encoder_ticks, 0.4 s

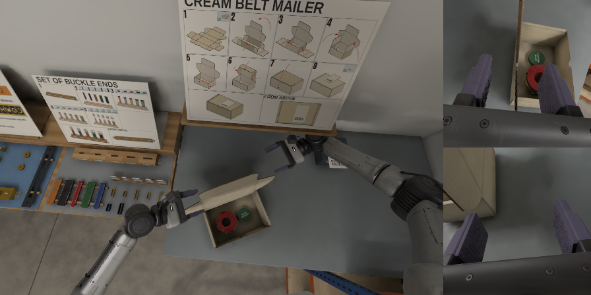R joints 32 48 -66 75 132 -66 -113, 419 -239 150, -19 89 -42, 98 21 0, 80. L joints -11 32 -30 122 70 -47 -57, 293 65 221, 19 -89 -42, -98 -21 0, 56. Torso joints 584. Base. Head -8 69. Camera 215 -8 887, 36 -5 -93, -14 -99 0
2413,2594,1297,2899,3555,1301,765,80,1918,2412,1710,3439,2848,1509,1399,56,584,0,0,2048,1957,2830

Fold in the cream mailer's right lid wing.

2409,2594,1297,2913,3550,1313,773,80,1926,2365,1683,3427,2793,1499,1417,4,584,0,0,2048,1957,2830
